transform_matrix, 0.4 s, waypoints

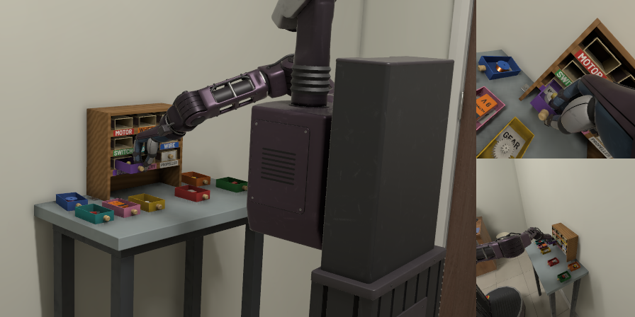R 587 -136 942, 21 2 -98, 98 7 21, 0, tips 13 35 105, 20 45 105, 7 43 105, -8 35 47, -18 35 43. Base. Camera -572 975 1297, 61 -77 -20, -78 -63 5
matrix: -0.077 0.975 0.207 0.587 0.997 0.075 0.018 -0.136 0.002 0.207 -0.978 0.942; gripper: 0.000; thumb: 0.013 0.035 0.105; index: 0.020 0.045 0.105; middle: 0.007 0.043 0.105; ring: -0.008 0.035 0.047; little: -0.018 0.035 0.043
base: 0.000 0.000 0.000

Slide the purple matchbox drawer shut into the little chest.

matrix: -0.068 0.976 0.206 0.598 0.998 0.066 0.016 -0.138 0.002 0.207 -0.978 0.944; thumb: 0.015 0.049 0.099; index: 0.018 0.039 0.103; middle: 0.005 0.034 0.101; little: -0.018 0.034 0.044
